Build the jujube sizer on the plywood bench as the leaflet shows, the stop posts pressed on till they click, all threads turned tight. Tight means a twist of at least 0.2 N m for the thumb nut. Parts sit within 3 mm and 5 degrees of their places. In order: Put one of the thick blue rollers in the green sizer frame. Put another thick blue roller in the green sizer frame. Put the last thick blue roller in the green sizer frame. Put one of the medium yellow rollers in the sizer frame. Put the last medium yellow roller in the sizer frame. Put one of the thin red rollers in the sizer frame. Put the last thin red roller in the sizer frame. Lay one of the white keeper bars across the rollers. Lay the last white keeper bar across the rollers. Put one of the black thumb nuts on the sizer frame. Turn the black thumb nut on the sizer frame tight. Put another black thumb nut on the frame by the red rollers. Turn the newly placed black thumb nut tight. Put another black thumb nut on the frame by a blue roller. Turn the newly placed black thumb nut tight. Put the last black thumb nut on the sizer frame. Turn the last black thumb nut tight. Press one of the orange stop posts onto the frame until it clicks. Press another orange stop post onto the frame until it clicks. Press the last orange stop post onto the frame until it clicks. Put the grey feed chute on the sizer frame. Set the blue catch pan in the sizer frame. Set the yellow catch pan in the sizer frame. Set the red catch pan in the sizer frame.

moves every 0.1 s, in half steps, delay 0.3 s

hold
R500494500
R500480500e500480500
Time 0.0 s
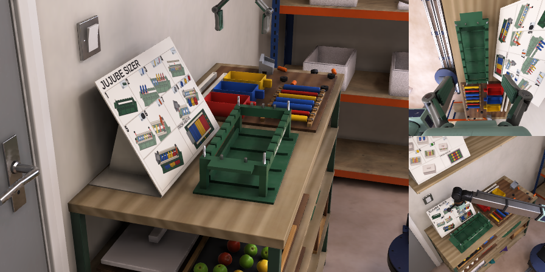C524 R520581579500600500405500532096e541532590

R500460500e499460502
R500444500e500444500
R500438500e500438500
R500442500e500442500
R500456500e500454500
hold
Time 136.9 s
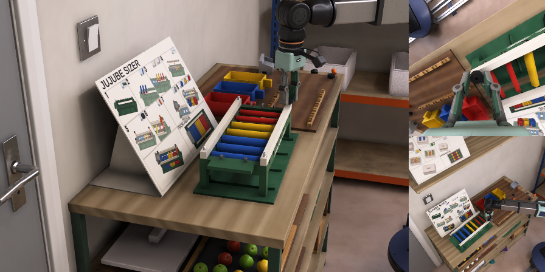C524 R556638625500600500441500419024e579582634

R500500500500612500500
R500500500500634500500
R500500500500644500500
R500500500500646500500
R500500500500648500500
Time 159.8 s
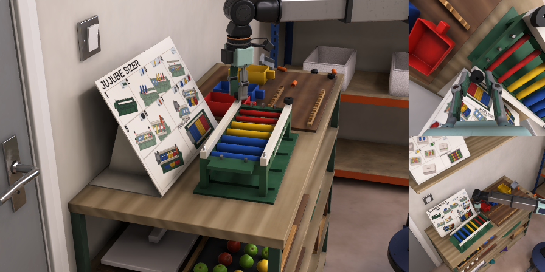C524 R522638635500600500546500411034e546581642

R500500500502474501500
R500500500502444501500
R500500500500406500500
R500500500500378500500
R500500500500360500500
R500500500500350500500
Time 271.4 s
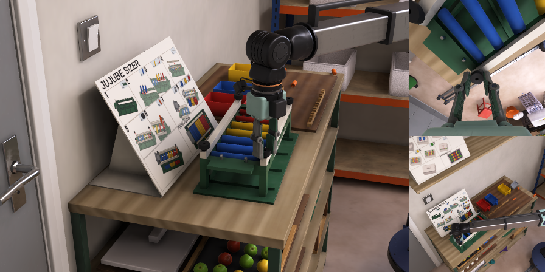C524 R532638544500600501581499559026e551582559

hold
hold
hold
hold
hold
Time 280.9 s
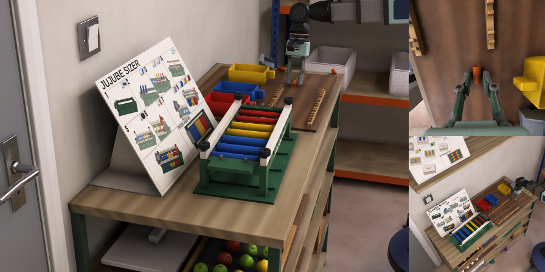C524 R576662732492598481407500536015e604603733

R500478500
R499456497500502500500
R494434487494512498500
R487426472488524498500
R476436449479542494500
R468454431469558491500
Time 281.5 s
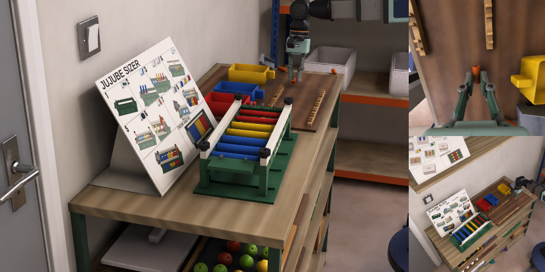C524 R576657731492598480407500538015e604599733

R462468418462568488500
R460474413459574485500
R460476411458574482500
R459476410457572478500
R459478410456570475500
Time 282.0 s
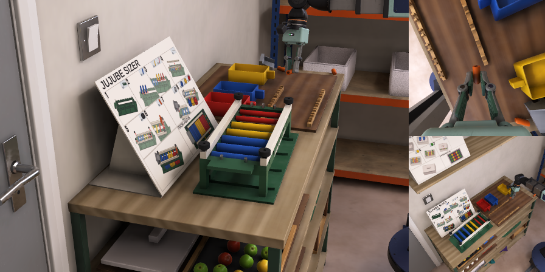C524 R570647719488593466427515567015e601593730

R458476412455568473500
R459476410454568468500
R460476413454566464500
R460476411453564461500
R460478411453560459500
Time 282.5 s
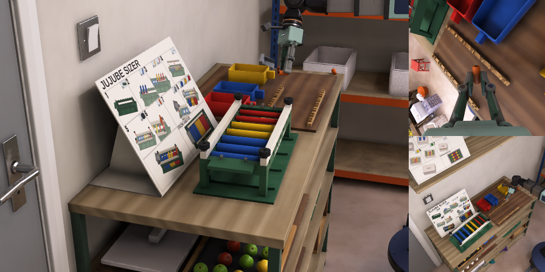C524 R562642701482583447470546583015e597594724

R460476413452558457500
R460476413452556452500
R460476413452554450500
R460476413451550448500
R459476410452548446500
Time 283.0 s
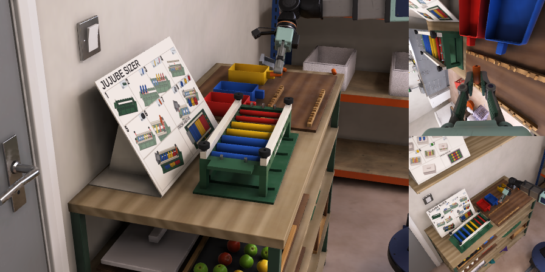C524 R554638684478569431519572566015e591597717

R460476413451546443500
R460476413451542442500
R460476413451540442500
R460476413452538440500
R460476413451536437500
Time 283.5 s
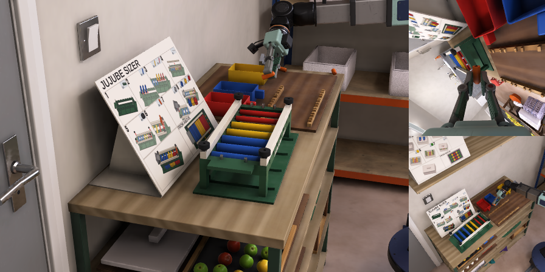C524 R546633667476553419563572529015e585600709

R460476413451534435500
R460476413452530433500
R460480413452526433500
R461486415452524433500
R467500428459520444500
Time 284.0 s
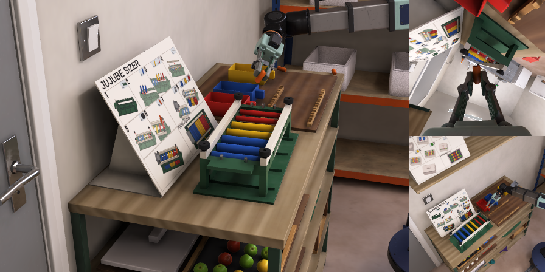C524 R538629649474536410590541490015e578605698

R475516446469516457500
R486534469482510474500
R493544485
R498544495
R499538497
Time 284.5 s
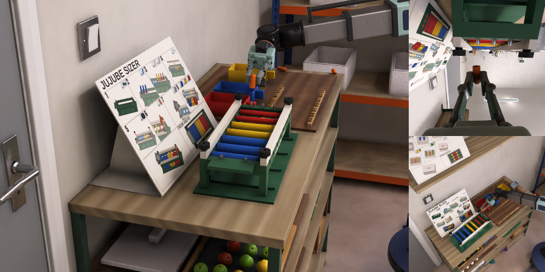C524 R532629636472522406596503472015e572612689

R500524500
hold
hold
hold
hold
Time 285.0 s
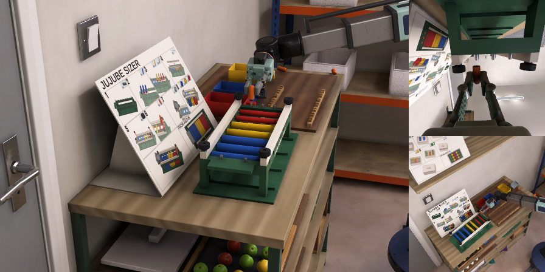C524 R532636635472521406596500472015e572618688

R502506501
R502510501498500499500
R504516501
R502520501499500497500
R502522501
R500524500
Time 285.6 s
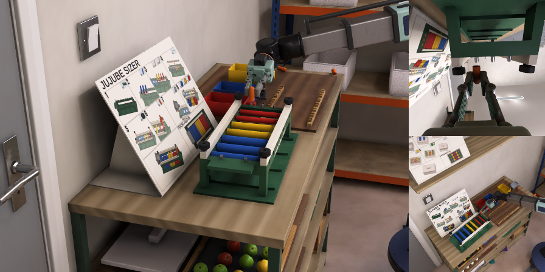C524 R532637636472521406596500471015e572620689

R500522500
R500522500
R500518500
R500520500
R500520500
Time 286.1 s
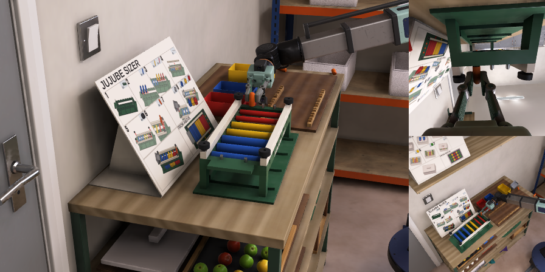C524 R532641636472520406596499471015e572623689

hold
hold
R500512500
R500508500
R500502500
R500498500
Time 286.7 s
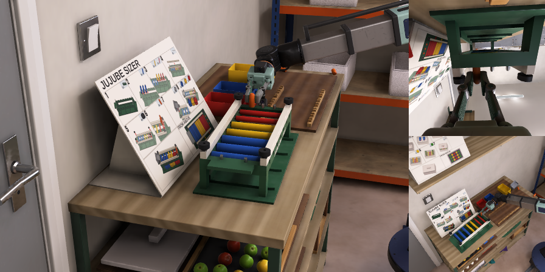C524 R532641636472519406596499471015e572625689

R500496500
hold
hold
R502496501500500500510
R502496501500500500505
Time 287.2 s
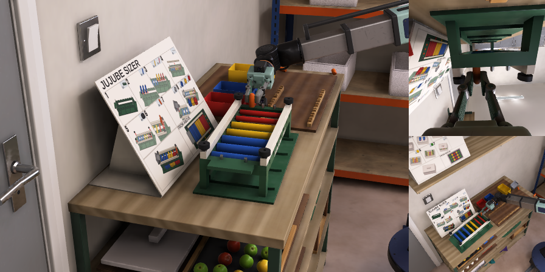C524 R532641636472520406596499472015e572623689

hold
hold
hold
hold
R501500509
